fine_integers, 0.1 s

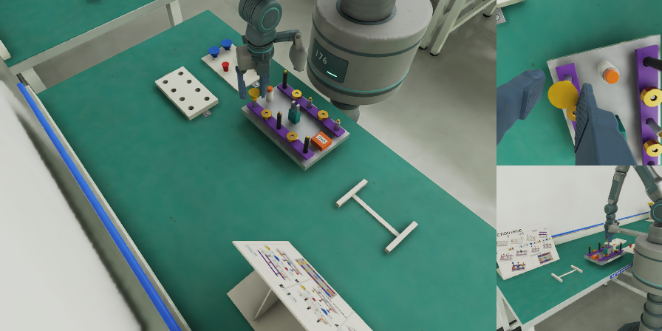R 428 -7 938, 1 0 -100, -88 48 0, 40. Base. Camera 872 547 1652, -31 -45 -84, -79 61 -3
42770,-718,93763,-15954,26988,-11,4046,0,0,0

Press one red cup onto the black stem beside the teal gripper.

42722,-718,95455,-15951,26983,-19,4046,6,-16,-1
